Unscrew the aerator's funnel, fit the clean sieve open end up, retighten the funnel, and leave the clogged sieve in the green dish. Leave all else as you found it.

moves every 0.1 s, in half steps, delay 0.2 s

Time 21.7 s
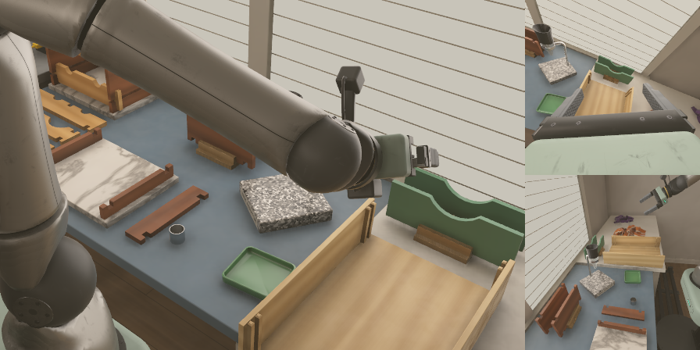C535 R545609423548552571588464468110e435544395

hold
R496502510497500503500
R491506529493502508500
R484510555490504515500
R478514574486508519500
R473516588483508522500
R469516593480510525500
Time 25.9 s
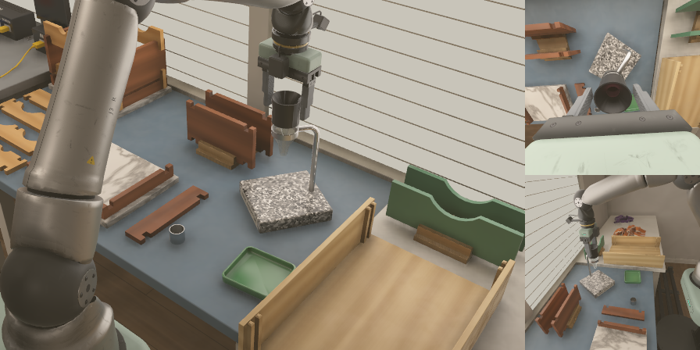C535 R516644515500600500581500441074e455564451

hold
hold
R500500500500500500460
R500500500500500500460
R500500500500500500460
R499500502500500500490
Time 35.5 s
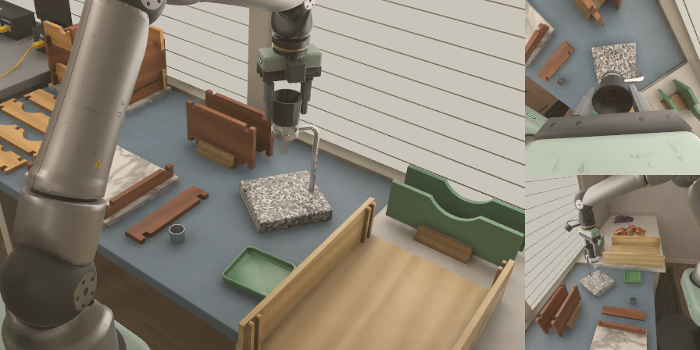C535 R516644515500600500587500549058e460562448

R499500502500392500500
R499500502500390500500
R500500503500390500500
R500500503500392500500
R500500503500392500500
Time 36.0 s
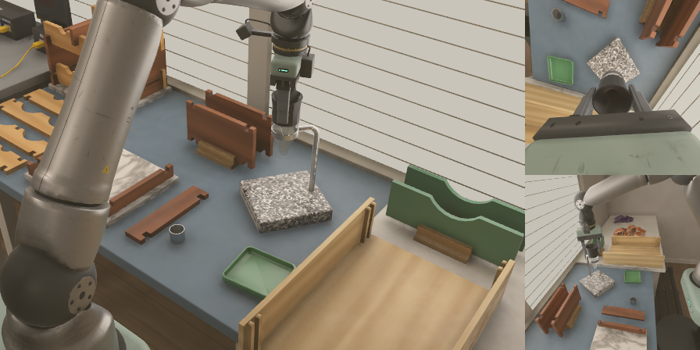C535 R516644515500600500512500599058e464562445

R500500503500390500500e525500484
R500500503500390500500
R500500503500392500500
R499500502500392500500
R499500502500390500500
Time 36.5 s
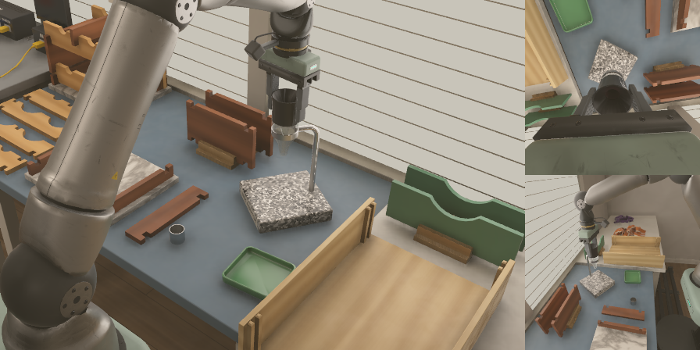C535 R516644515500600500414500552058e470561440

R499500502500390500500
R499500502500392500500
R499500502500392500500
R499500502500390500500
R499500502500392500500
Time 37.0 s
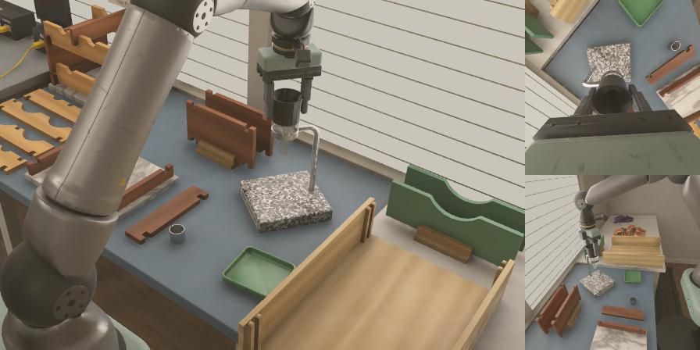C535 R516643515500600500413500452058e476562437

R499500502500392500500
R499500502500392500500
R499500502500392500500
R499500502500392500500
R499500502500392500500
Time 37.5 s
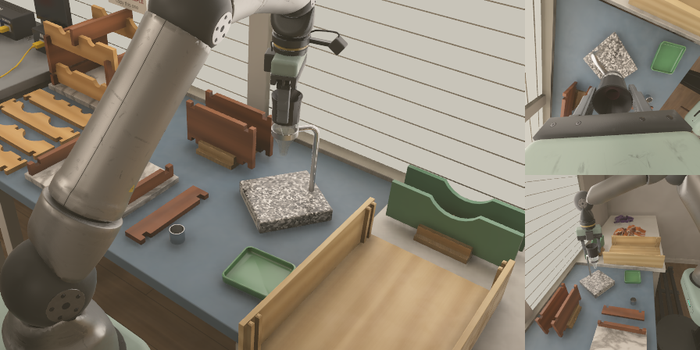C535 R516643515500600500487500401058e480563434

R499500502500390500500
R499500502500400500500
R499500502500416500500
R499500502500442500500
R499500502500474500500
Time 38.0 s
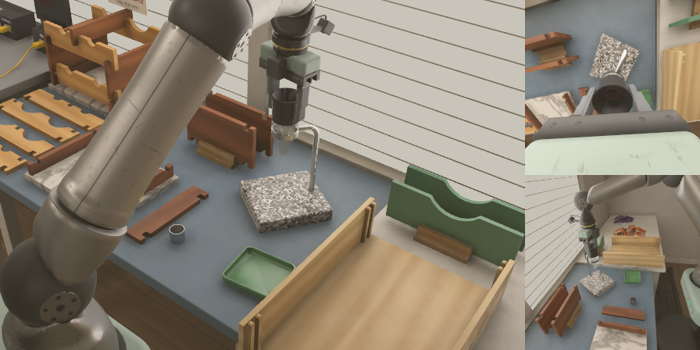C535 R516643515500600500576500435058e486566431

hold
hold
R499500502500500500514
hold
hold
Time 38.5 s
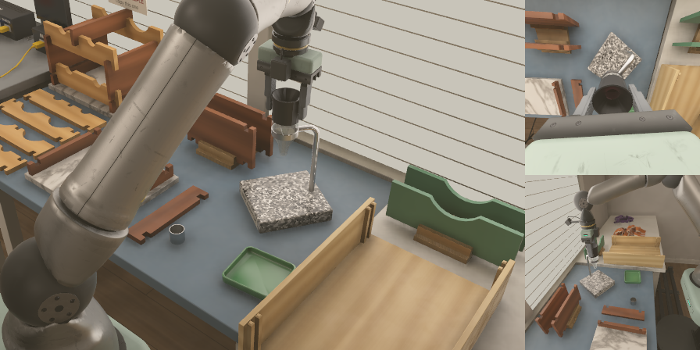C535 R516643515500600500587500451070e488567431

hold
R501502498500506500500
R501502498500532500500
R500500500500562500500
R499498502500586500500
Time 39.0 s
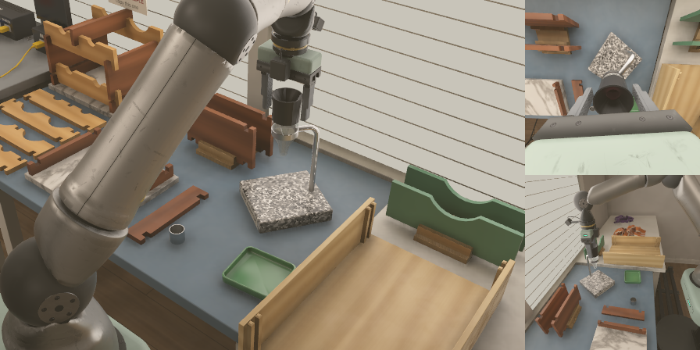C535 R516643515500600500585500447072e488567431

R500498500500600500500
R500500500500606500500
R500500500498608499500
R500500500498608499500
R500500500500608500500
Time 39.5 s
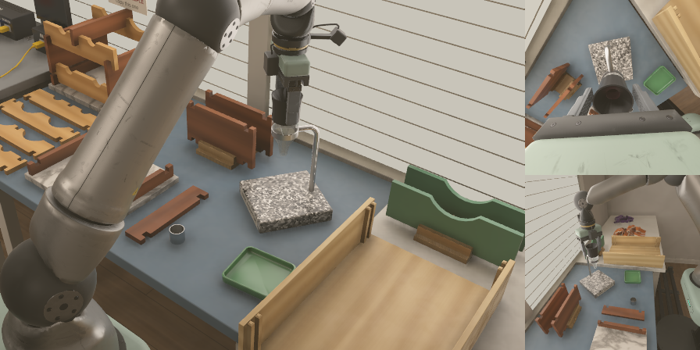C535 R516643515500600500512500401072e483564433

R500500500500608500500
R500500500500608500500
R500500500500608500500
R500500500500608500500
R500500500500608500500
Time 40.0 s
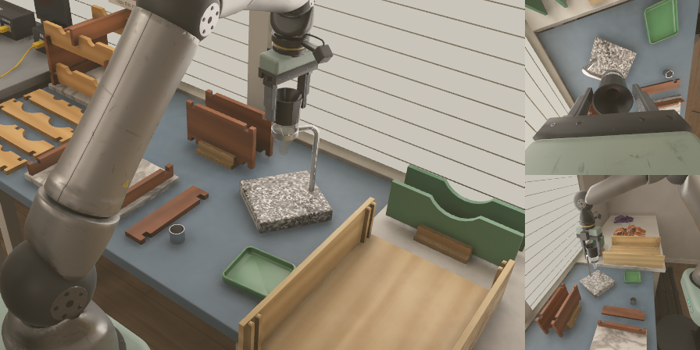C535 R516643515500600500414500449072e475562437

R500500500500608500500
R500500500500608500500
R500500500500608500500
R500500500500608500500
R500500500500608500500
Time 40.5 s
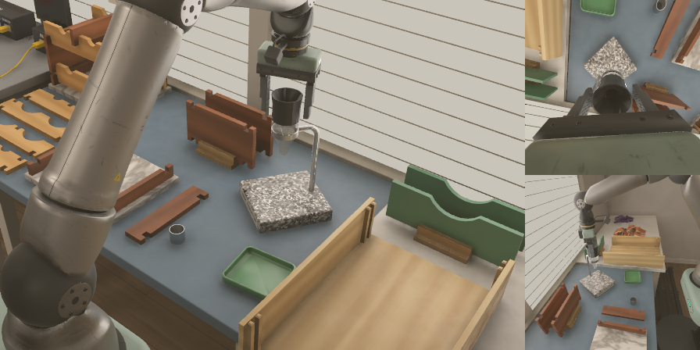C535 R516643515500600500412500548072e470561440

R500500500500608500500
R500500500500608500500e488502508
R500500500500608500500
R500500500500608500500
R500500500500608500500
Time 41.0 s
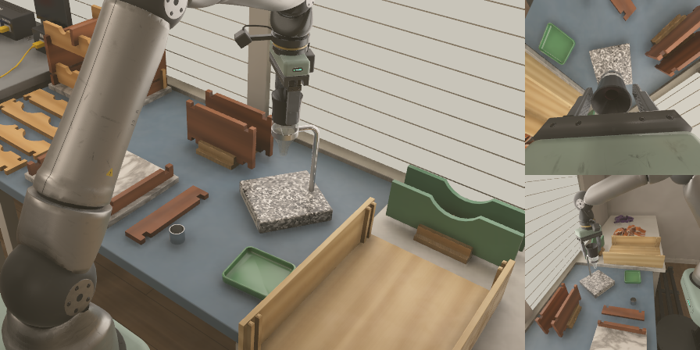C535 R516643515500600500498500600072e465562443

R500500500500608500500
R500500500500608500500
R500500500500608500500
R500500500500608500500
R500500500500608500500
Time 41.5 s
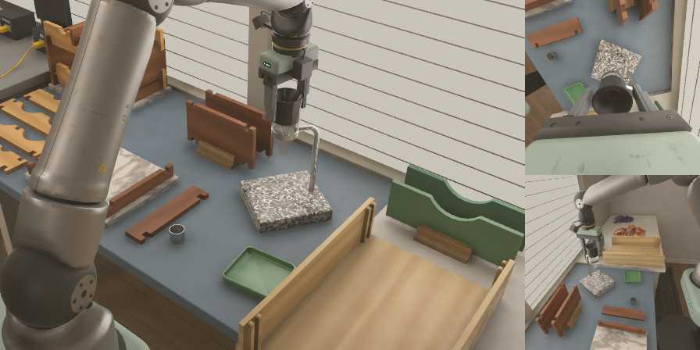C535 R516643515500600500585500552072e461562447

R500500500500608500500
R500500500500606500500
R500500500500592500500
R500500500500574500500
R500500500500542500500
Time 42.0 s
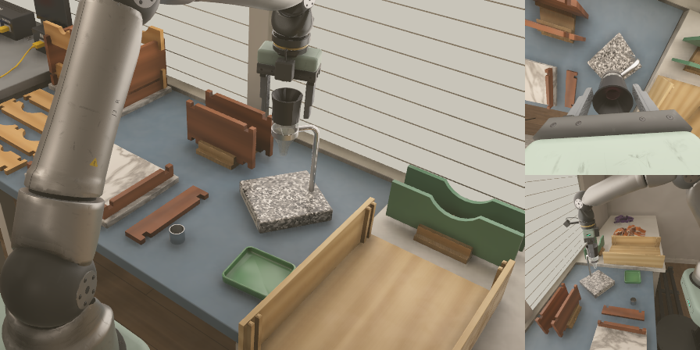C535 R516643515500600500590500457072e456564451

hold
hold
R500500500498500499460
R500500500498500499460
R500500500500500500460
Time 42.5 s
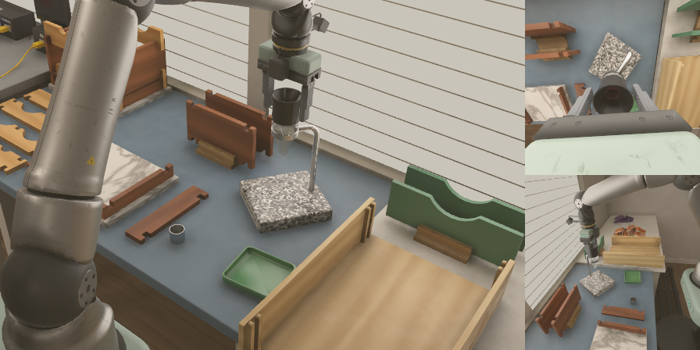C535 R516643515500600500580500441072e455564452

R499500502500500500490
R499500502500494500490
R499500502500468500490
R499500502500440500500
R499500502500414500500
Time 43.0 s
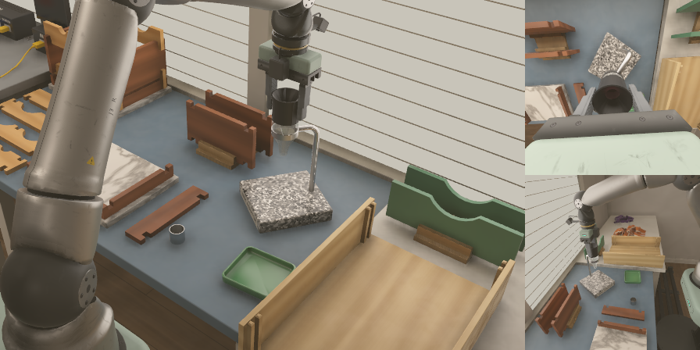C535 R516643515500600500586500449059e455564451

R499500502500398500500
R499500502500392500500
R499500502500392500500
R499500502500392500500
R499500502500392500500
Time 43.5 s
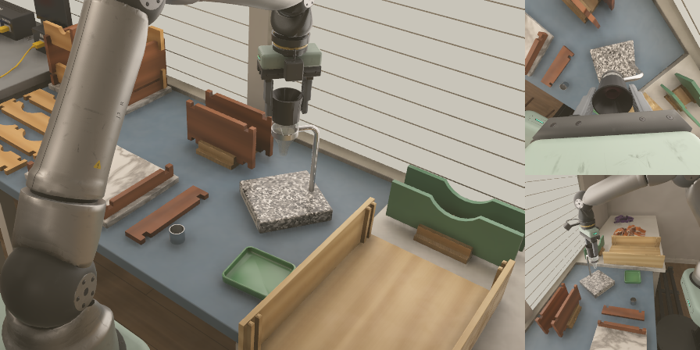C535 R516643515500600500592500540059e460562447

R499500502500392500500
R499500502500392500500
R499500502500392500500
R499500502499392502500
R499500502499392502500
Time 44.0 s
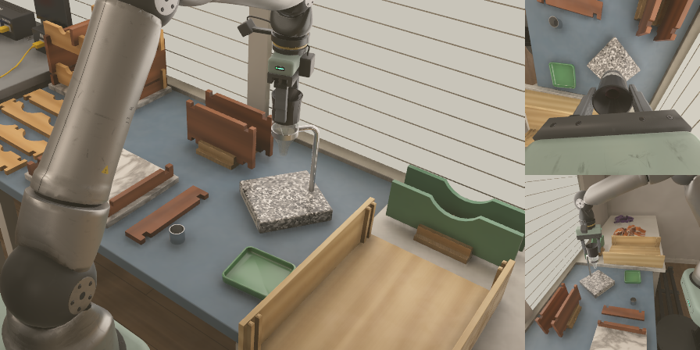C535 R516643515501600500512500599059e464561444

R499500502500390500500
R500500503500390500500
R500500503500392500500
R500500503500392500500
R500500503500392500500
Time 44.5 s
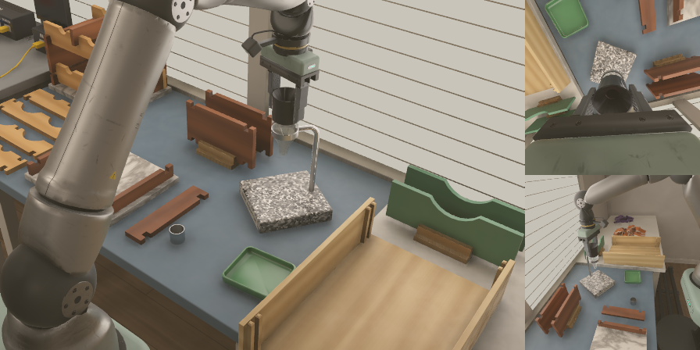C535 R516643515500600500420500560059e469561440

R500500503500392500500
R500500503500392500500
R500500503500392500500
R500500503500392500500
R499500502500392500500
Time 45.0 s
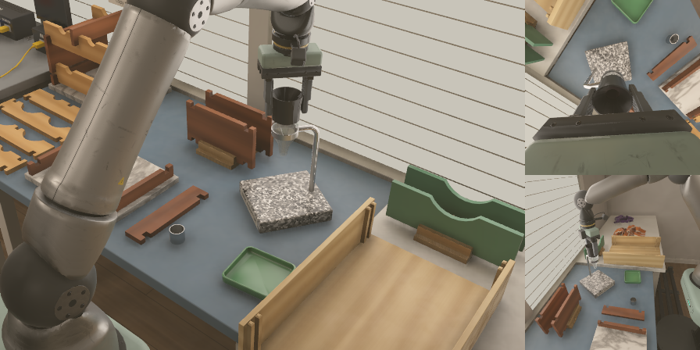C535 R516643515500600500408500461059e474562437

R499500502500390500500
R499500502500392500500e528506487
R499500502500392500500
R499500502500392500500
R499500502500392500500
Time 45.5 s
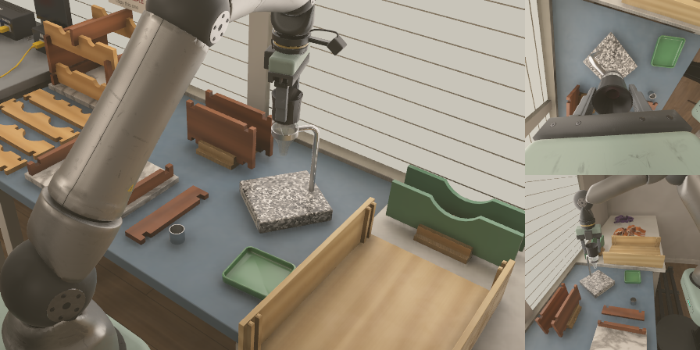C535 R516643515500600500488500401059e481564434

R499500502500392500500
R499498502500394500500
R499496502500408500500
R499496502500426500500
R499498502500458500500
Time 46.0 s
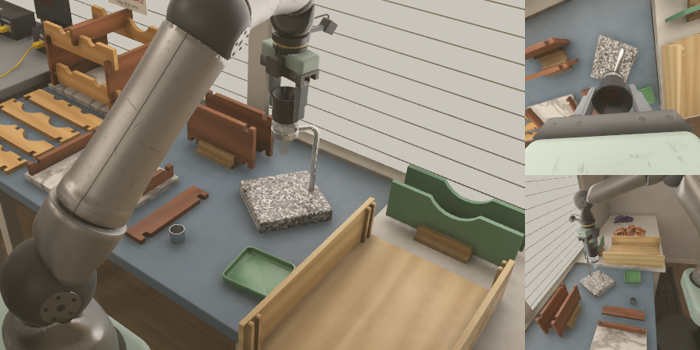C535 R516642515500600500576500435059e487566431

hold
R500500500502498501500
hold
hold
R500482500
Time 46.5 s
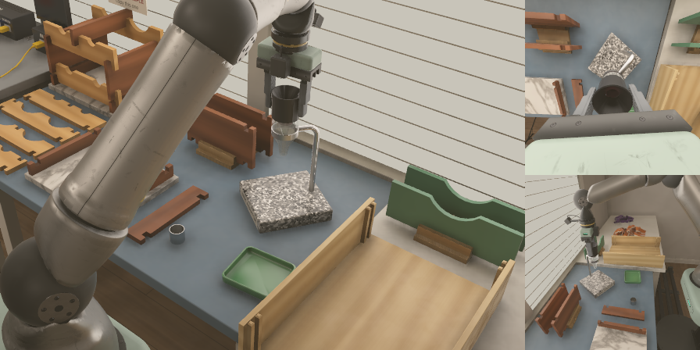C535 R516642515500600500587500451059e488566430

R498460499500502500500
R492444493500506500500
R485440484500512500500
R464458465500528500500
R446484450499542502500
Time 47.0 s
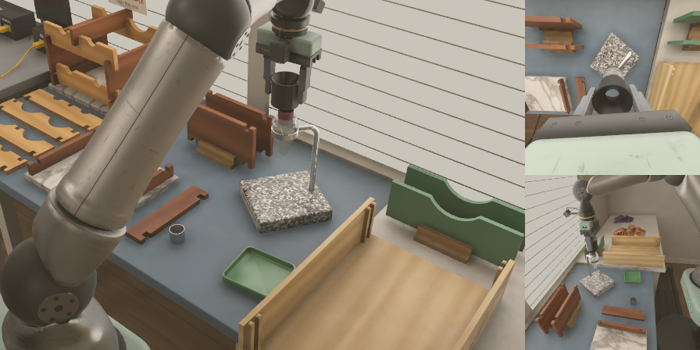C535 R515633514500600501586500448059e486564429

R446508447497548500500
R453526453500550500500
R461548463500552500500
R471564472499550502500
R479576481499550502500
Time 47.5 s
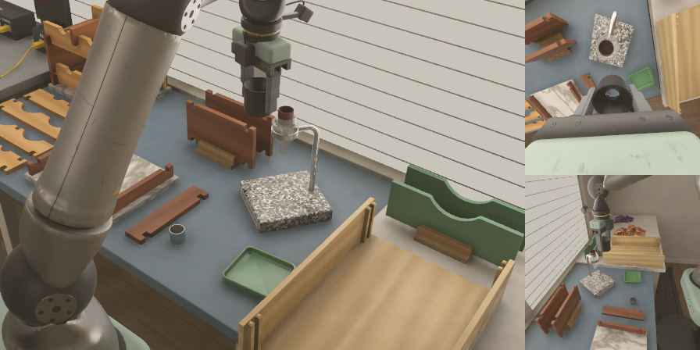C535 R502633502501600501557500418059e472554419

R482582484500550500500
R482584484501550498500
R485586484500550500500
R485584484500550500500
R483584485500550500500
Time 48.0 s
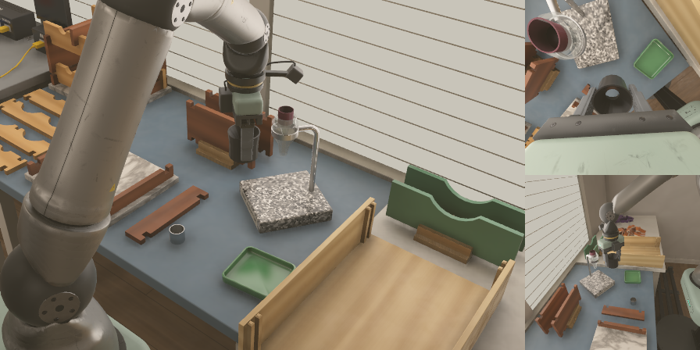C535 R495658496500600500507500400059e471554422

R482584484500550500500
R482584484500548500500
R482584484500548500500
R485580487501546498500
R489572491501534498500
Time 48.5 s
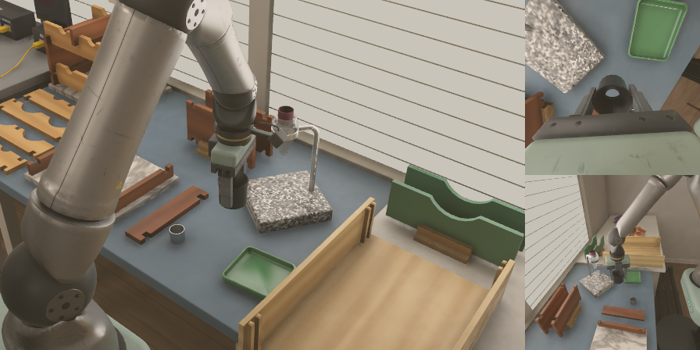C535 R491679492500600500464500407059e473557429

R492560493500520500500
R497544497
R498532499
R500518500
hold
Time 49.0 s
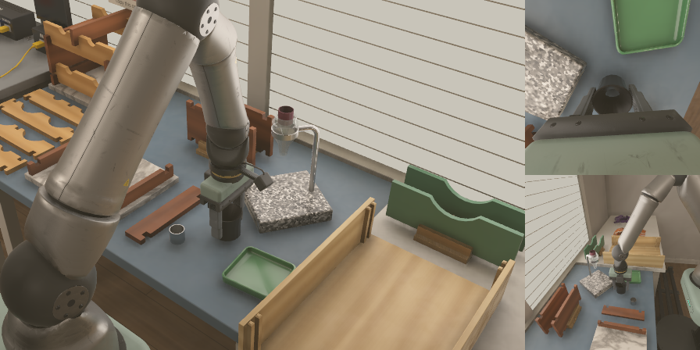C535 R489697490500600500444500417059e476564440

hold
R500502500500500500517
hold
hold
hold
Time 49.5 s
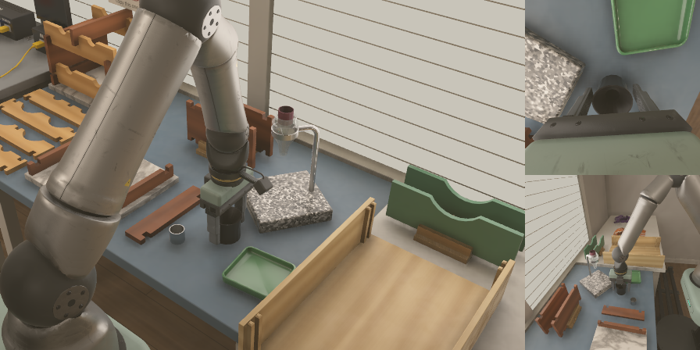C535 R489698490500600500444500417076e477565440

R500496500
R500480500
R500460500
R503434500500504500500
R503416503501510498497
R506418505504520498500
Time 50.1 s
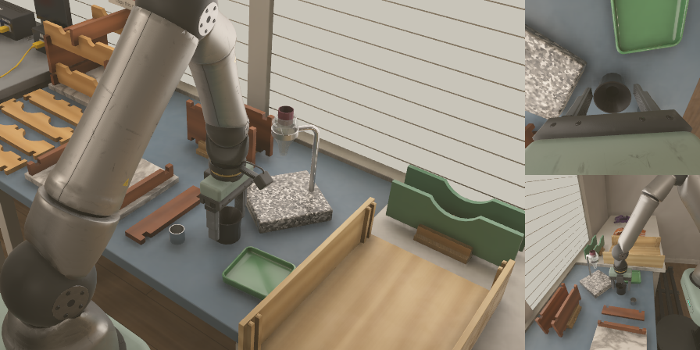C535 R489693490500600500444500417076e475562437

R508430509504530498500
R511440509505534497500
R509444508507534498497
R509444508507534498500
R511444512507534498500
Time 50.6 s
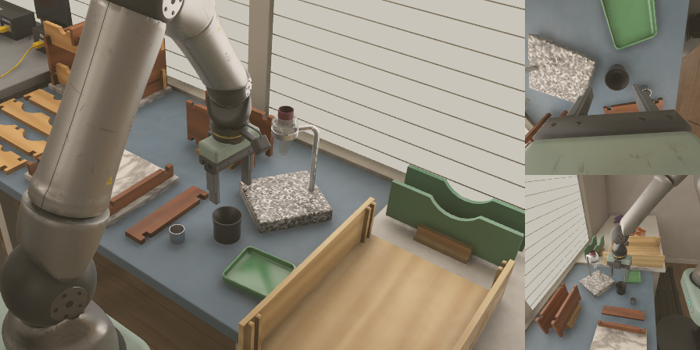C535 R491673492503600504428504431073e466553427

R509444511506534500500
R511446509506534500496
R511444509508534499500
R511444509508534499500
R512446511507536501500
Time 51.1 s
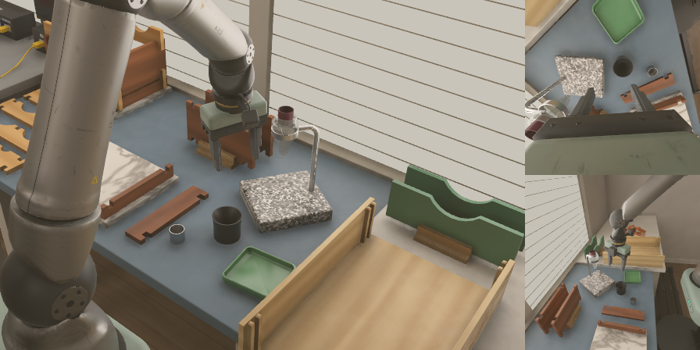C535 R493657494506599509409509459066e458549420

R512452513507534501497
R515456516510534501500
R520460517510534501500
R524464521509534502500
R524470524509534502496
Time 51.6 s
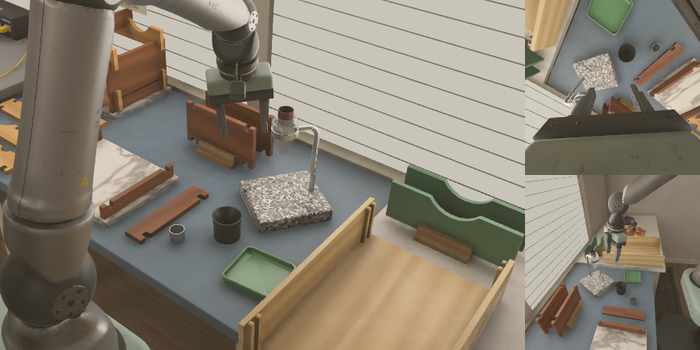C535 R497642498510598515401511496063e453547416

R529476528509534502500
R533482529510532504500
R536488532510532504500
R538492533511534502496
R538496536511532502500
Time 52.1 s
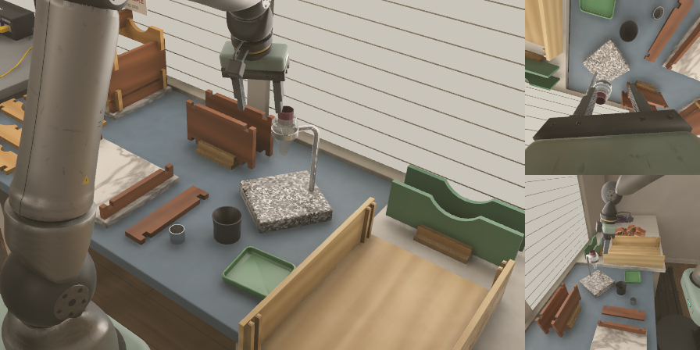C535 R506635505513597520404507528059e456549420

R538498536510530504500
R530500529507524504500
R521500521506516502500
hold
R504500501
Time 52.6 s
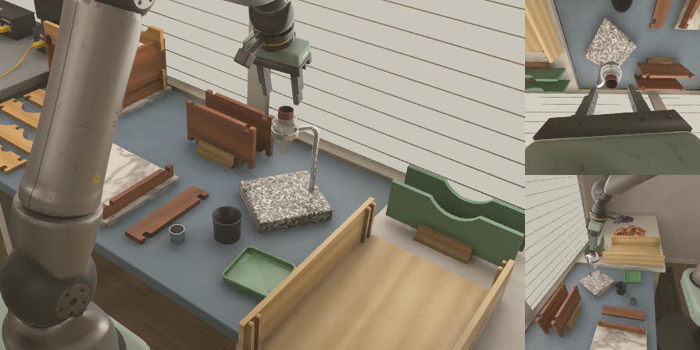C535 R515634514516596524416500554055e461552426

R500500500
hold
R500502500500500500493
R500512500
R502524501
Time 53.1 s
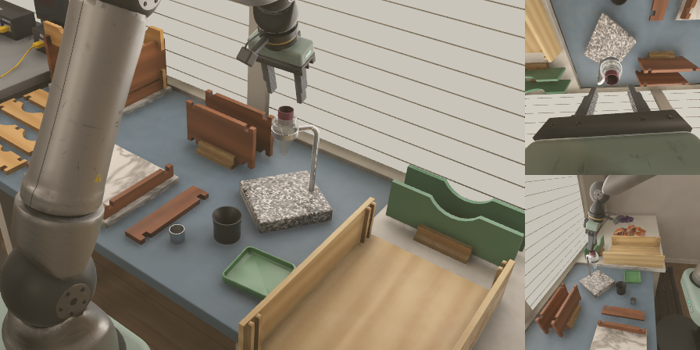C535 R516634515516595525416500555055e461552426

R502530501
R502532501
R500530500
R500526500
R500514500
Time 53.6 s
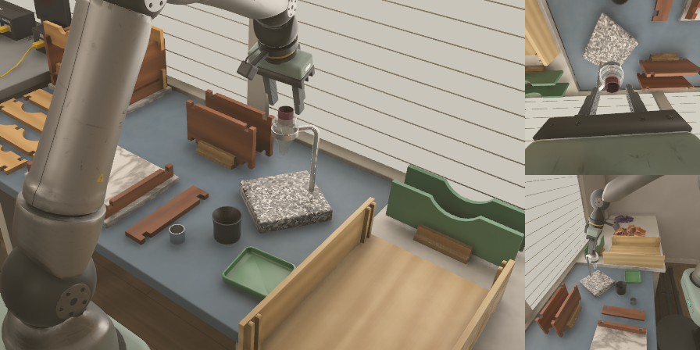C535 R516641515516596525417500555048e463553428

hold
R500500500498502499500
R500500500498502499460
R500500500500500500460
R500500500500500500460
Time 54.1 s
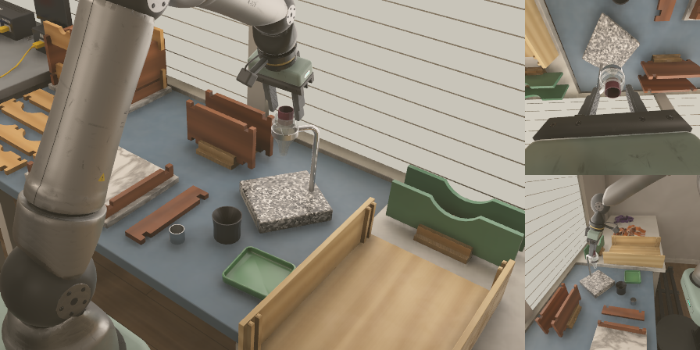C535 R516643515517596524417501556048e463554429

R500500500500500500490
R499500502500500500490
R498500499500500500490
hold
R500500500
hold
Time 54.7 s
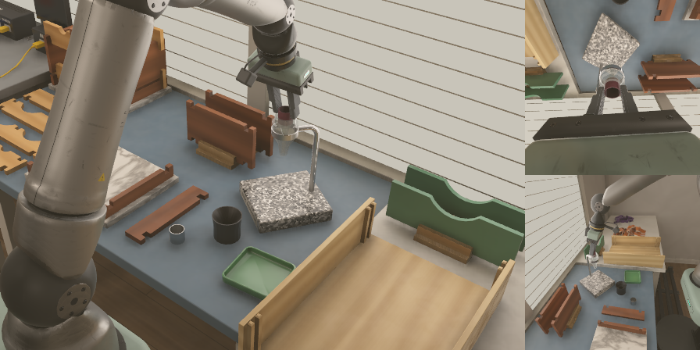C535 R516643515517596524417501556029e463553429

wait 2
R500482500
R498464496
R496458475500502500500
R491466450500504500500
R488494426500506500500
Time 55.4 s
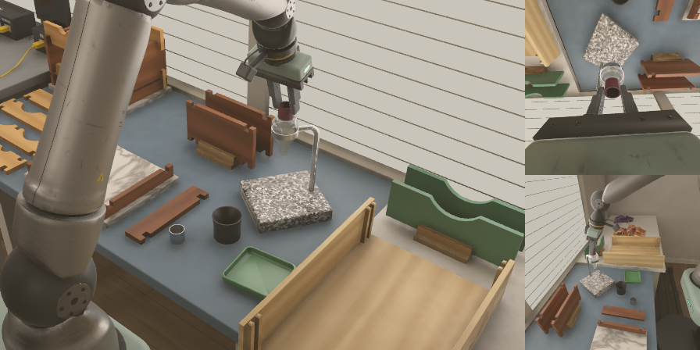C535 R516639514517596524417500556029e461552426

R486526416500508500500
R487552422500510500500
R487570427499510502500
R487578433499508502500
R489576434500508500500
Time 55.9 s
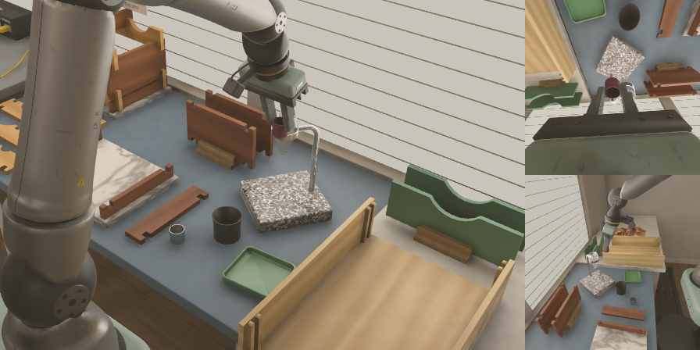C535 R512644494519595523421500562029e453547414

R489576434500508500500
R489576434500508500500
R487576433500510500500
R489576434500510500500
R489576437500508500500
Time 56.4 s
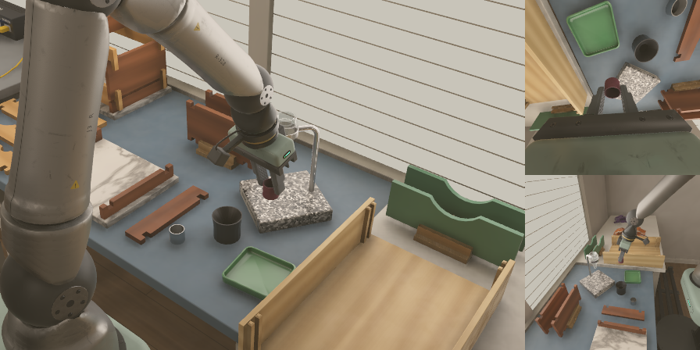C535 R509665476520595522427500568029e454547413

R491572444500506500500
R494558465500504500500
R499544486
R498524496
hold
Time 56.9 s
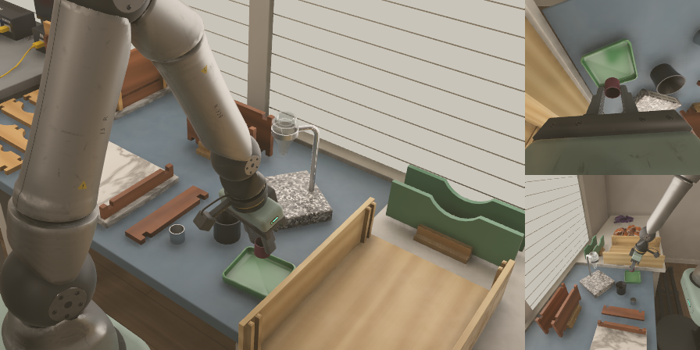C535 R506684462521595521431500572029e463550419

R500500500
hold
hold
hold
R500512503497500500500
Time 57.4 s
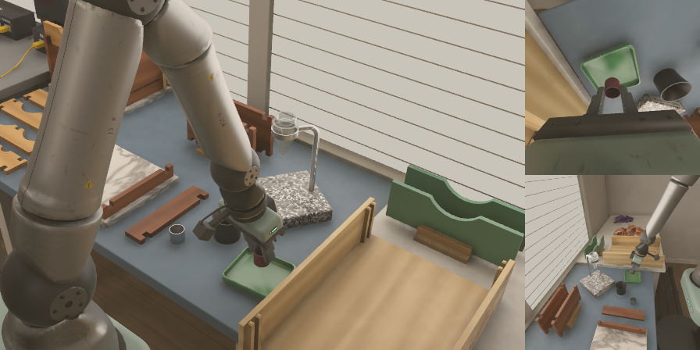C535 R506686462522595521431500572029e463550419

R500526503496500502500
R500530500
R500526497
R498524499
R500522500
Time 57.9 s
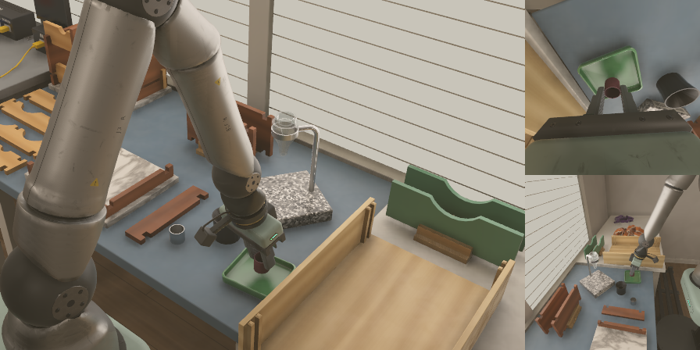C535 R506692462521596519431500572029e467553425

R500514500
hold
hold
R500502500499500502517
hold
